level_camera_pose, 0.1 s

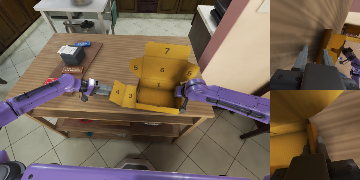R 245 597 382, -2 89 46, 98 9 -15, 16. L -158 597 409, 83 54 15, 54 -84 6, 38. Base. Head 3 55. Camera 1453, 0 82 57, 100 0 0
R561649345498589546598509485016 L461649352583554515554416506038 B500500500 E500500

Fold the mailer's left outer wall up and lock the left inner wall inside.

R560649345496589546598512486000 L465640353587547513548413488076
